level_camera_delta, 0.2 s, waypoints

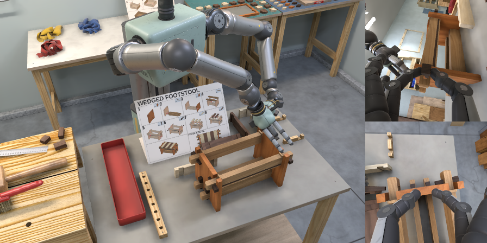R 336 926 987, 49 87 0, 31 -17 -94, 20, tips 0 -20 145, 23 103 129, 0 18 146, -23 103 129. L 314 994 1146, -51 -8 -86, -10 99 -3, 10, tips 0 15 144, 23 -78 145, 0 -13 146, -23 -79 145. Base. Camera 1995, -2 65 76, 100 3 0

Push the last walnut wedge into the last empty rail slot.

R501502499500500500501t500500500i500500500m500501500r500500500 L500500500500500500490t500471483i500500500m500544468r500501500 B500500500
